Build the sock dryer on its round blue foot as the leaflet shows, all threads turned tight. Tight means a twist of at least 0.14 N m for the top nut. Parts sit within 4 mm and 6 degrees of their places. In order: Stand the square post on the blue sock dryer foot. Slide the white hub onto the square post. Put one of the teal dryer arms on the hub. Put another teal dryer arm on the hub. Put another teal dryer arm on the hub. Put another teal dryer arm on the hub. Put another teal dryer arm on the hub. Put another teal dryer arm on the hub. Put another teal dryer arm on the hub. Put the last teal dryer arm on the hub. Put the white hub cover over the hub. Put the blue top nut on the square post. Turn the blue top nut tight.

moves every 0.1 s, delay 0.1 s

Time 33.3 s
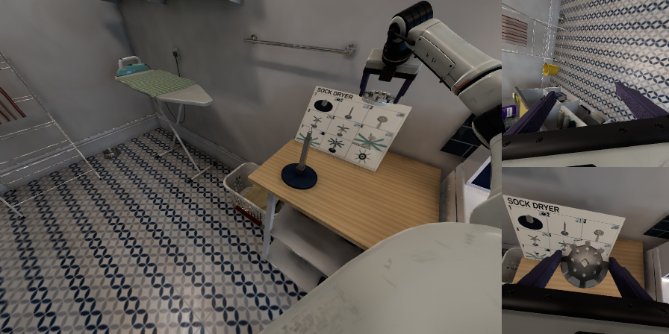C542 R614562416536581547580500439099e605534316 L341570230448571547575565486128e399579154

hold
R483503489500493500500
R464506478500487500500
R454507469500483500500
R448509465499480501500
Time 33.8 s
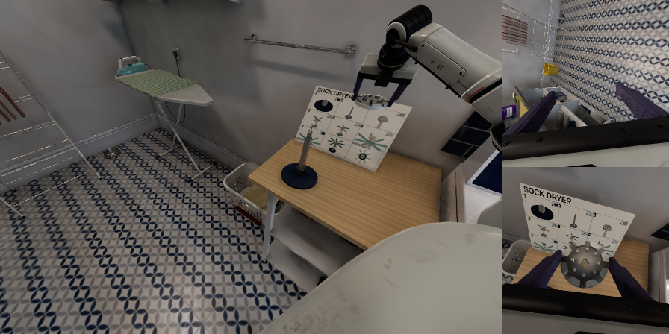C542 R603563410530580552587499450099e610535312 L341570230448571547575565486128e399579154

R446511462499480501500
R445511460499480501500
R445510459499481501500
R447509459499481500500
R449509460499482500500
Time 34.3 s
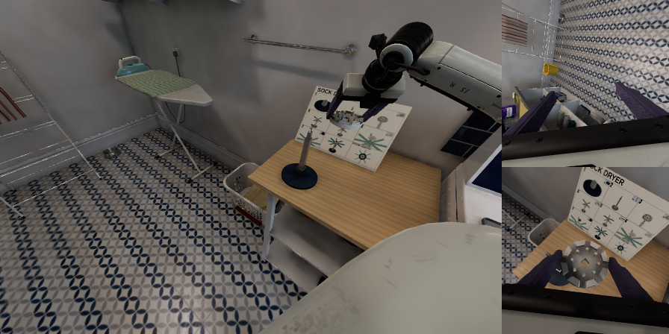C542 R574569389509580559599499486099e619536299 L341570230448571547575565486128e399578154

R454508462499484501500
R465506471499487501500
R478504481499492501500
R489502491499496500500
hold
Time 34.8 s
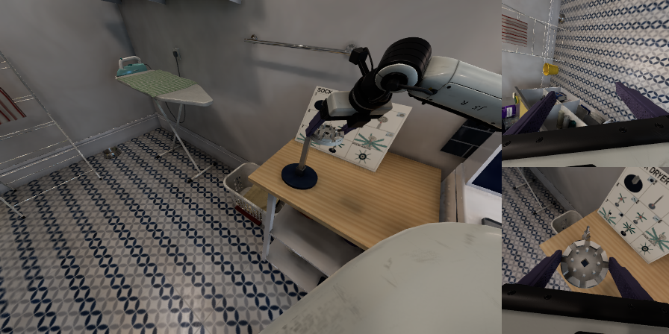C542 R555572373495581559600500509099e621535296 L341570230448571547575565486128e399578154

hold
hold
R499500509
R499500521
R498501535
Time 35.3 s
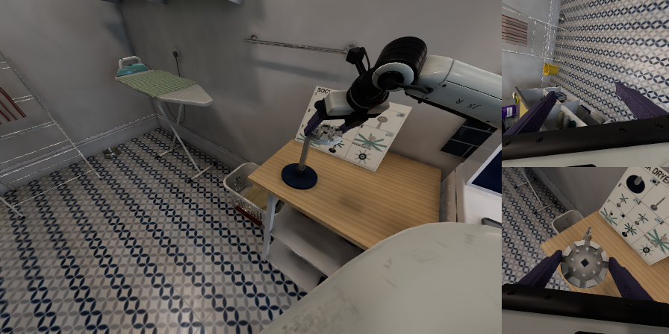C542 R554572376495581559600500509099e620535297 L341570230448571547575565486128e399579154

R497501545
R497501547
R498502542
R499502528e489499513 Le500500500
R499503514
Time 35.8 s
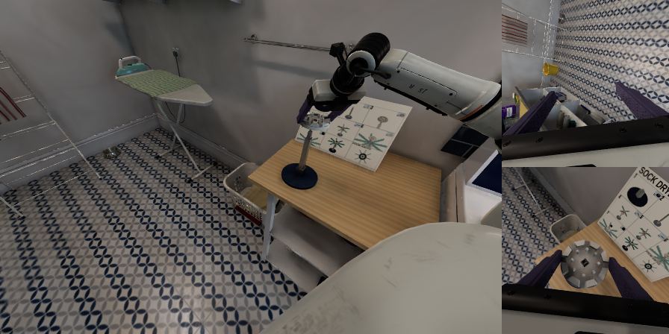C542 R553574398495582558600500509099e612537310 L341570230448571547575565486128e399579154

R500505505
R500510501
R500513500
R500514499
R500512499
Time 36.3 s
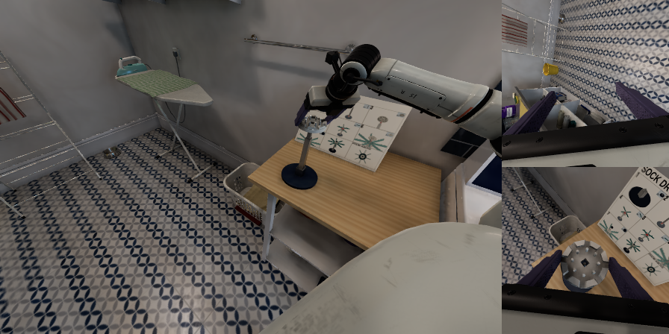C542 R553579401495581559600500509099e611537311 L341570230448571547575565486128e399579154

R500508500
hold
hold
hold
hold
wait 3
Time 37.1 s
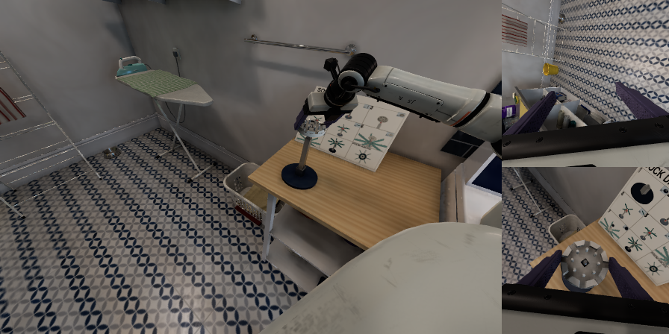C542 R553582401495581559600500509099e611537310 L341570230448571547575565486128e399579154

R500501499
R500502499
R500504500
R500506500
R500507500
R501506500
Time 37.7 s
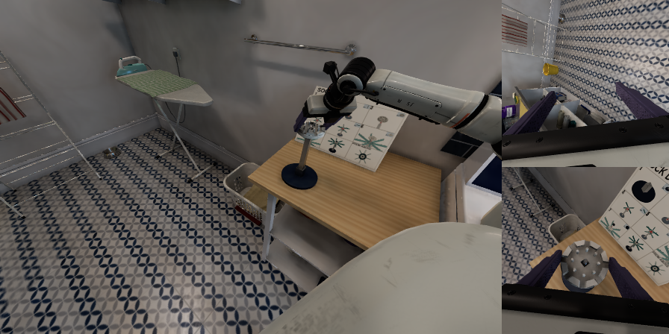C542 R553584401495581559600500509099e611538310 L341570230448571547575565486128e399579154

R500504500
R500501500
hold
hold
R500503500
R500508500
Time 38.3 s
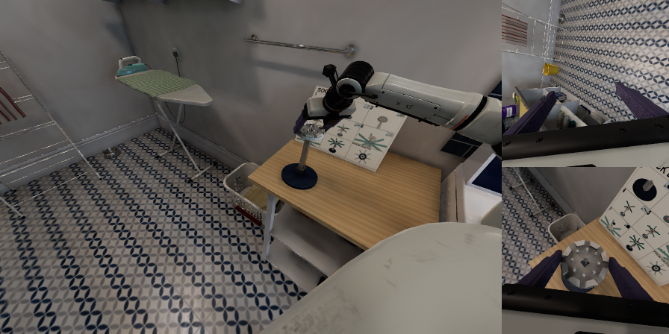C542 R553586401495581559600500509099e611538310 L341570230448571547575565486128e399579154

R500510500
R500509499500500501515
R500506499
R500503500500500500500
hold
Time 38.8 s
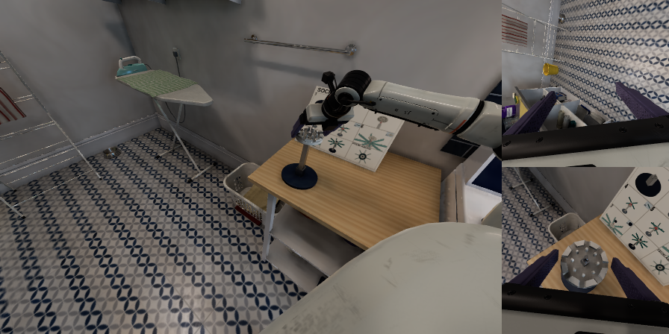C542 R553590401494581559600500509114e612538310 L341570230448571547575565486128e399579154

R500501500
hold
R500500500
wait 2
R500490500
R500478500
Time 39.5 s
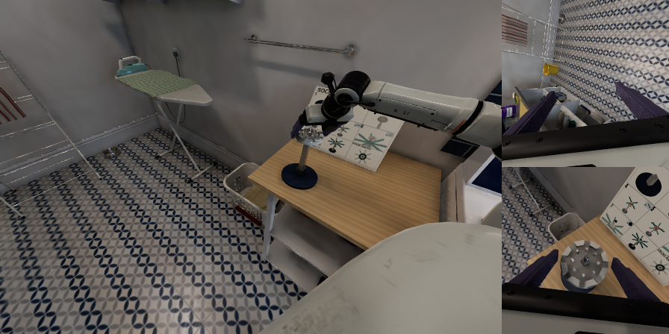C542 R553590401495581559600500509114e612538310 L341570230448571547575565486128e399579154

R500469499
R500465500500500500460
R500472500500500500460
R500482500500500500460
R500491500500500500460
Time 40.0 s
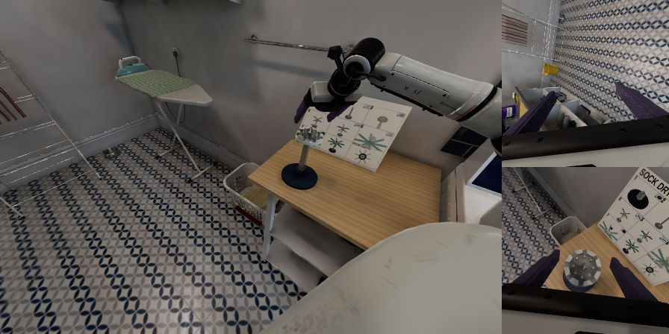C542 R553574401494581559600500509097e611537311 L341570230448571547575565486128e399579154

R500497500500500500460
R500500501500500500460
R500500501500500500460
R500500500500500500465
hold
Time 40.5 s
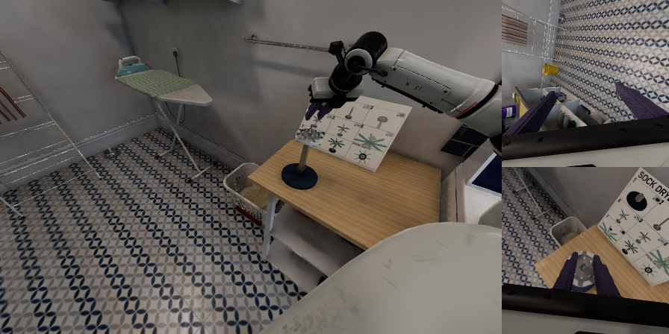C542 R553573401494581559600500510016e610537311 L341570230448571547575565486128e399579154

hold
hold
B501500496
B502500489
B504500482
B506500475
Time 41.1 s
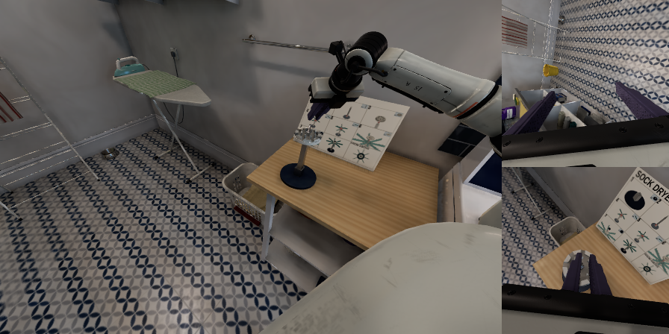C542 R553573401494581559600500509016e610537311 L341570230448571547575565486128e399579154

R501501500 L500500501 B508500467
B510500460
L500500501 B511499454
L500500501 B512499448
R501500500500501500500 B513499442
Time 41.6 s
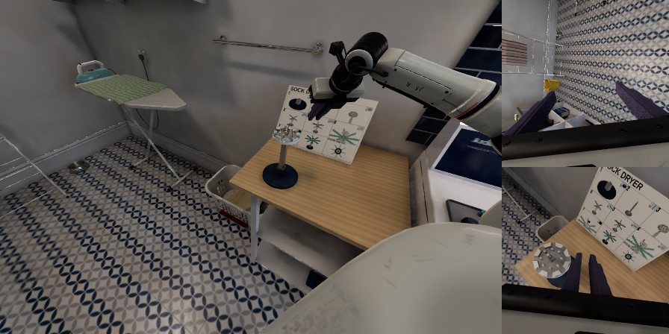C542 R554573400494581559600500509016e612537309 L341570231448571547575565486128e397578157

B515499437
L500500501 B516499433
B517499429
R501500500 B517499426
B518499423
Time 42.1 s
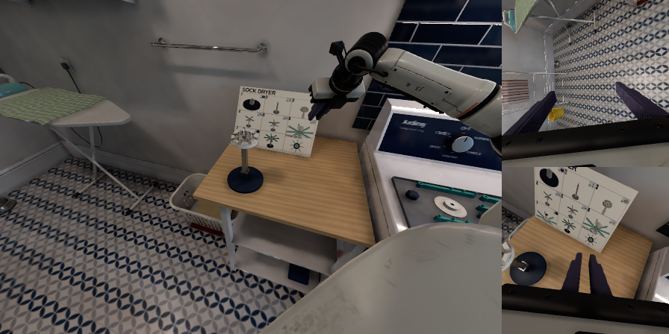C542 R554573400495581559600500509016e611537311 L341570231448571547575565486128e399578154

B518499421
B519499419
B519498418
B519498419
B519499420
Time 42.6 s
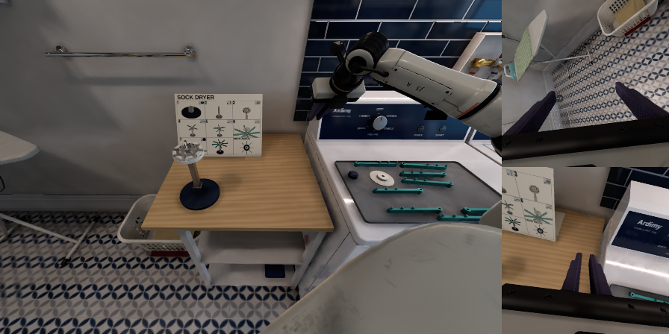C542 R554573400495581559600500509016e611537311 L341570231448571547575565486128e399578154

B519499421
L500500500 B518499423
B517498426
B516499429
B515499433
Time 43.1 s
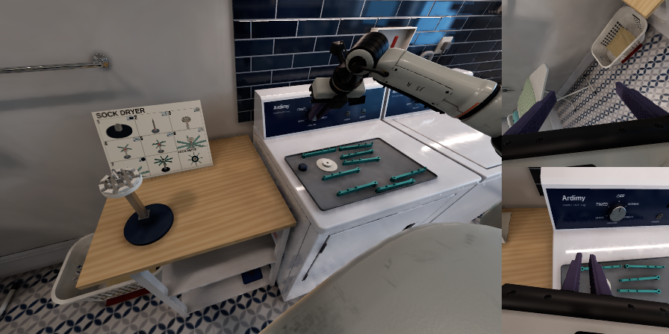C542 R554573400494581559600500509016e611537311 L341570231448571547575565486128e399578154

B515499438
R499500500 L500500499 B514499444
B512500449
B510500455
B509500462
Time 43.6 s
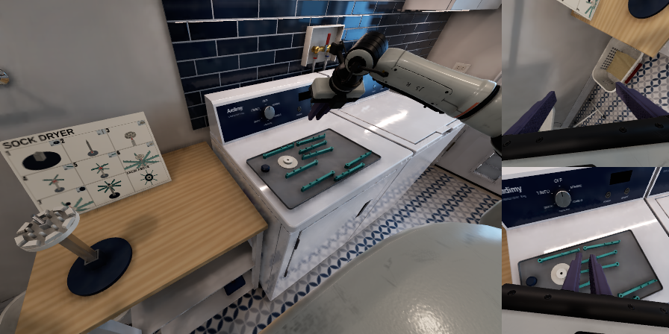C542 R554573400494581559600501509016e611537311 L341570231448571547575565486128e399578154

L500500499 B507499469
R499500501 B506500476
R499500500 B504500483
R498500500 L500500498 B502500490
hold
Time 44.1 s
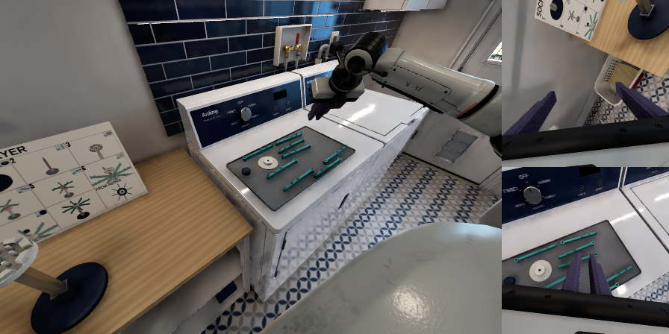C542 R553573401494581559600501509016e610537311 L341570231448571547575565486128e399578154

hold
hold
hold
R500500500500499500500
hold
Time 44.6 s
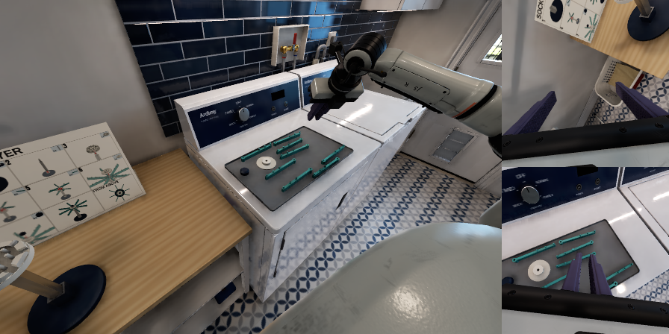C542 R553573401495581559600500509016e610537311 L342570230448571547575565486128e399579154

hold
R504505499500504500500
R509510497500509500500
R516518495501517500500
R522526492501523499500
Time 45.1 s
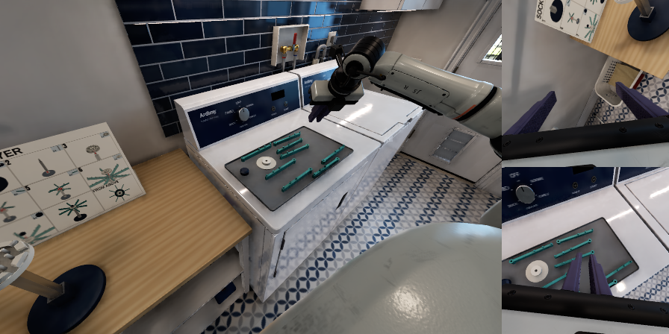C542 R556576400500580559600501499016e611537311 L342570230448571547575565486128e399579154

R525530490500527499500
R527532490500529500500
R528533489501529500500
R527532488501529499500
R525530488501528499500
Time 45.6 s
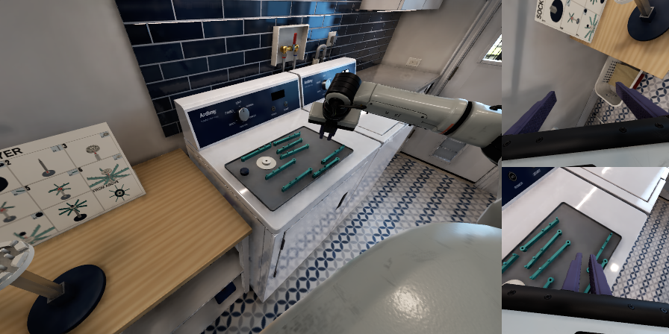C542 R569592395528580554589500454016e609540312 L342570230448571547575565486128e399579154

R523528489501526499500
R517521492500519500500
R510513495500512500500
R505506497500506500500
hold
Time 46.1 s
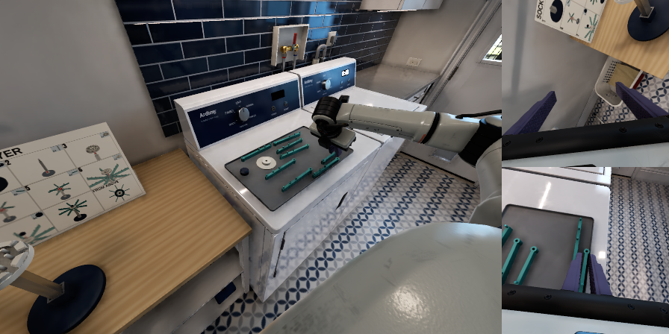C542 R580605390548579538562500421016e605543316 L342570230448571547575565486128e399579154

hold
hold
R500508501
R501517501500499500500
R501521501
R500520501
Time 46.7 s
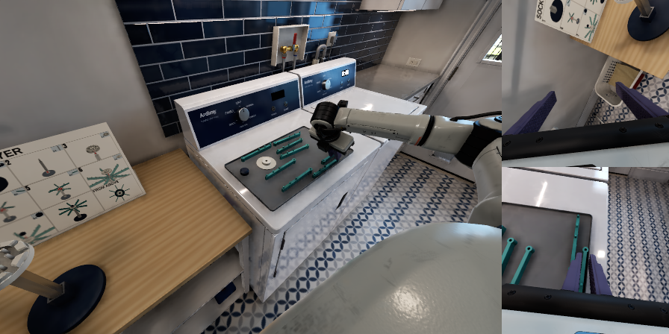C542 R580609390548579538562500421016e605544316 L342570230448571547575565486128e399579154

R499514500
R499507500
R500502500500500500500
hold
R500500500500500500484
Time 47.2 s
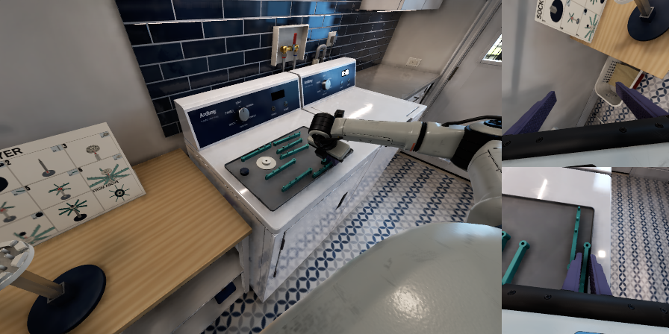C542 R580615390548579538562500422016e604546317 L342570230448571547575565486128e399579154

hold
R500501500
hold
hold
hold
R500491500
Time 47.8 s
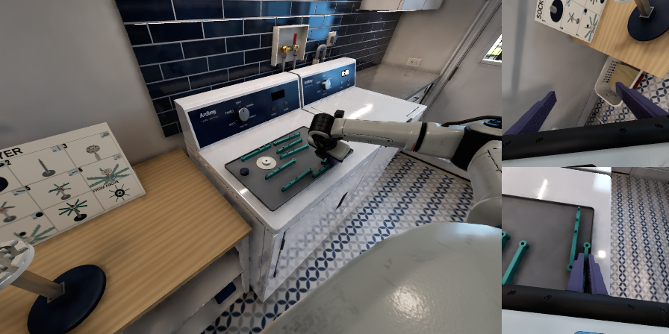C542 R580615390548579538562500422008e604546317 L342570230448571547575565486128e399579154

R498480500499499500500
R487474500500495500500
R475475499500489500500e499492502
R457480498500482500500
R443485496500476500500
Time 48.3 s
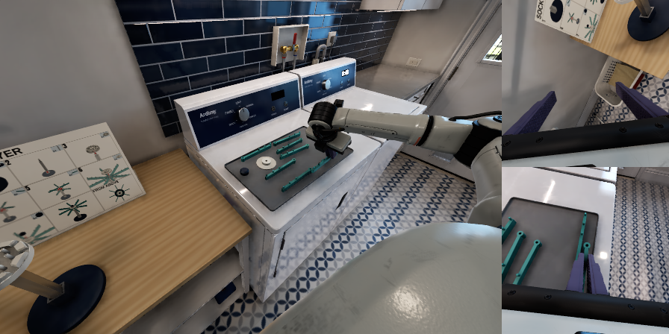C542 R574605390545579542569500427008e604543317 L342570230448571547575565486128e399579154

R435488494500473500500
R433489492500473500500
R433490489500473500500
R433491486500473501500
R433491483500473501500e481499512
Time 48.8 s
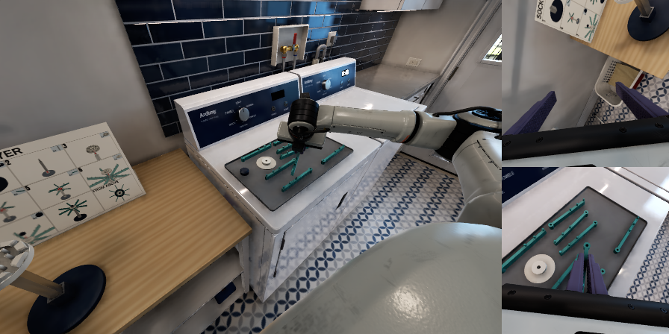C542 R540598386520579559595499469008e597544322 L342570230448571547575565486128e399579154

R434490481500474500500e480496513
R435490480500474500500
R435491478499474501500
R436490475499474501500
R437490474500474501500
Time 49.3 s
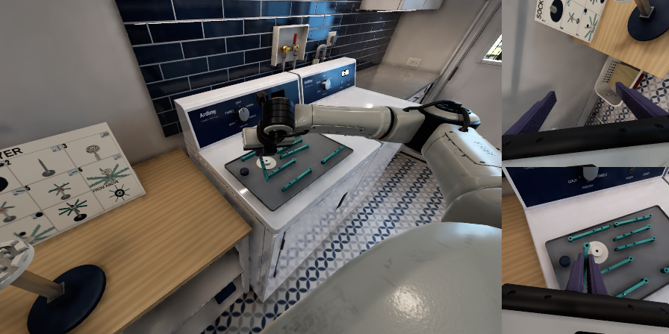C542 R503593375489579560598500519008e585544329 L342570230448571547575565486128e399579154

R437490472500474501500e473499510
R438491470500474500500e470495510
R439491468500474500500
R440490466500474501500
R442489465500474501500
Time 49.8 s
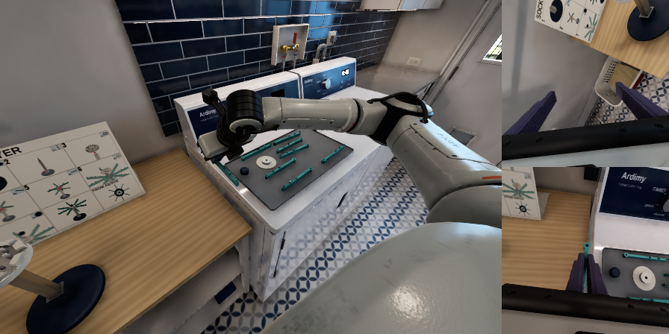C542 R468587359461579547577499564008e568542335 L342569230448571547575565486128e399578154

R443489464500473501500
R443490462500473501500
R445490460500473500500e462493500
R446489458500472500500
R447489457499472501500
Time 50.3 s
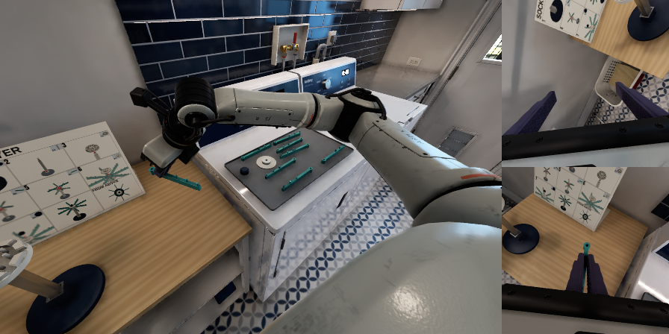C542 R436581338443579522535499594008e547540337 L342569230448571547575565486128e399578154

R449489456499471501500
R451488455500470501500
R453488454501470501500
R456488454501470501500
R460489456500470500500
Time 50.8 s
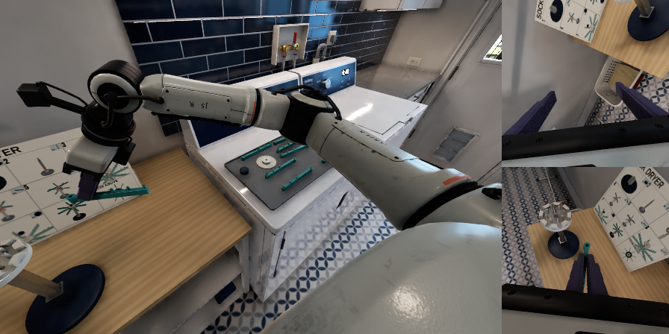C542 R408575313440579487479500598008e521539330 L342569230448571547575565486128e398578154

R465489460500472500500
R475492470500479501500
R485495482501487501500
R493498493501494501500
R498499498
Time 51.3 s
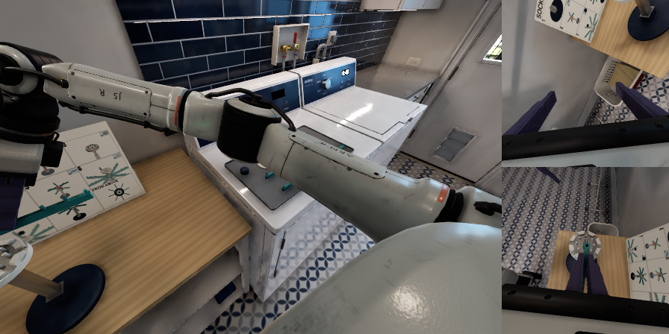C542 R391570294452579462438500579008e497535313 L342569230448571547575565486128e399578154

hold
hold
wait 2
R500501501
hold
hold
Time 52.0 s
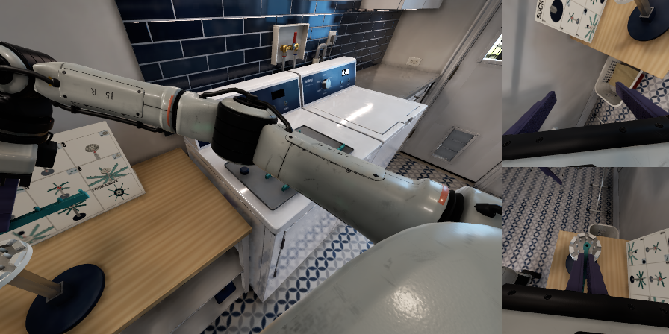C542 R391569293452579462437500578008e496534312 L342569230448571547575565486128e399578154

hold
R500510500
R500519499
R500520500
R500516500
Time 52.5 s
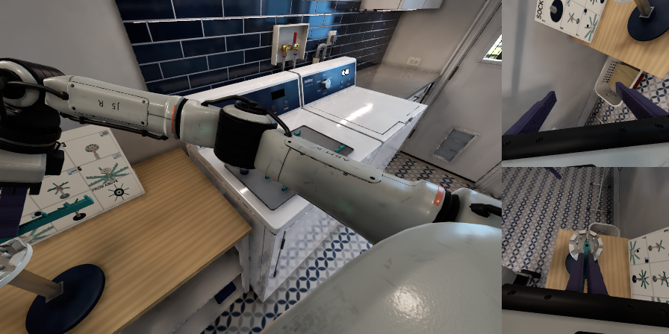C542 R391576293452579461437500578008e496538313 L342569230448571547575565486128e399578154

R500512500
R500507500
hold
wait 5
R500499499
hold
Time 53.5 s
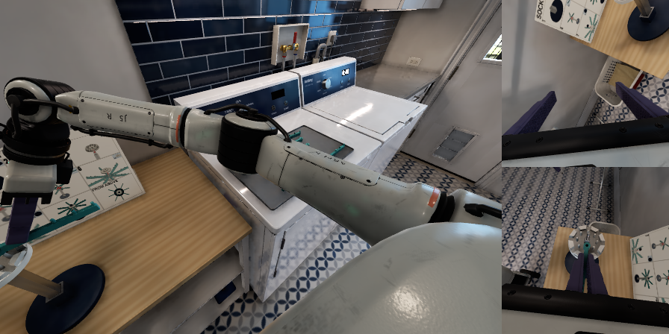C542 R391579293452579462438500578008e497540313 L342569230448571547575565486128e399578154

hold
hold
R500501500
R500502501
R500504501
R500506500
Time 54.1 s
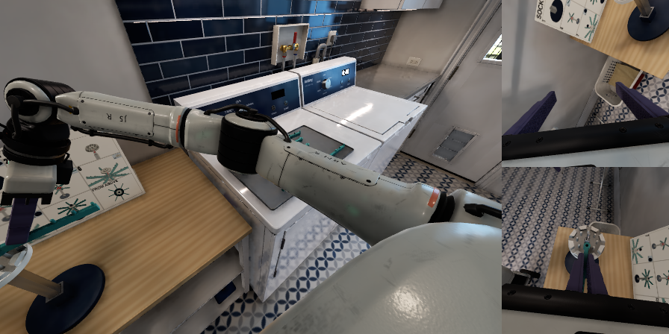C542 R391580293452579462437500578008e497540313 L342569230448571547575565486128e399578154

R500507500
R500506500
R500504500
hold
hold
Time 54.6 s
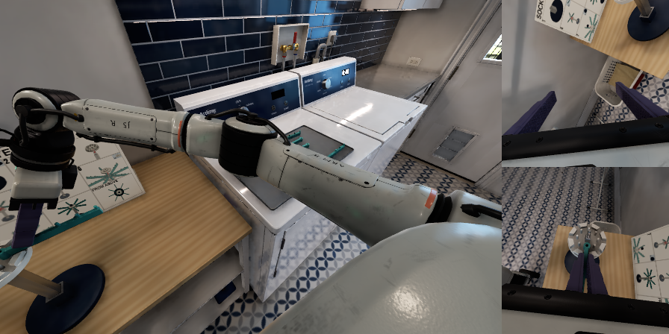C542 R391583293452579462437500578008e497542313 L342569230448571547575565486128e399578154

hold
R500503500500500500510
R500506500500500500508
R500505500
hold
hold
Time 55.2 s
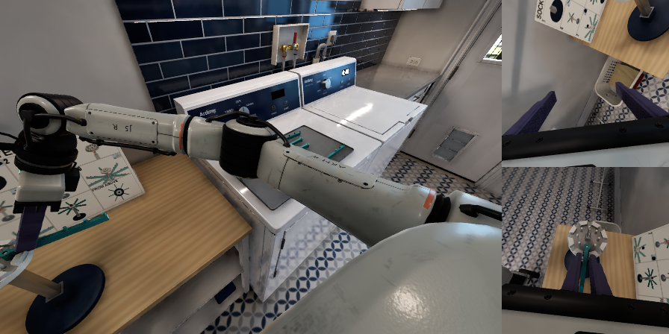C542 R391584293452579462437500578016e497543313 L342569230448571547575565486128e399578154

hold
hold
R500485500
R501470501500501500506
R505467507500505500500
R512472516500511500500
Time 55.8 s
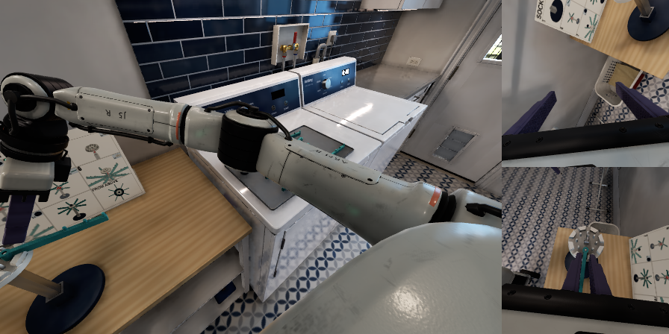C542 R392575295451579463440500580016e498538315 L342569230448571547575565486128e399578155

R522483530500519500500
R531494540500526500500
R538500545499529500500
R543502547499530500500
R546504548500530500500
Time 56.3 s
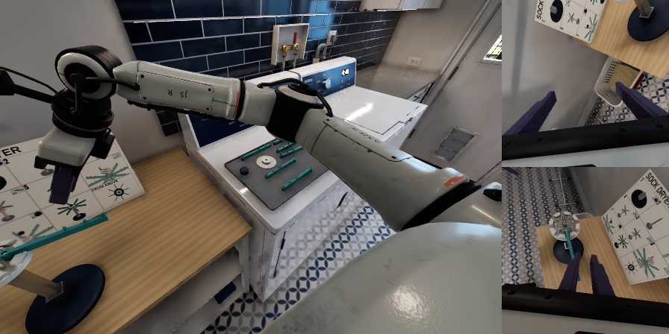C542 R407570313439579487479499598022e517535328 L342569230448571547575565486128e399578154

R548505548500530500500
R550506546500529499500
R551507545500529499500
R552507544499528499500
R554508542499527500500
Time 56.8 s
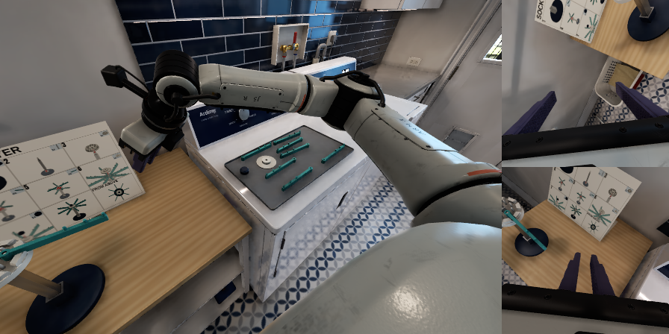C542 R438573342443578525540500592022e549534337 L342569230448571547575565486128e399578154

R556509541500527500500
R557509539500527499500
R557509537500527499500
R558510536500527499500
R560511534500526499500
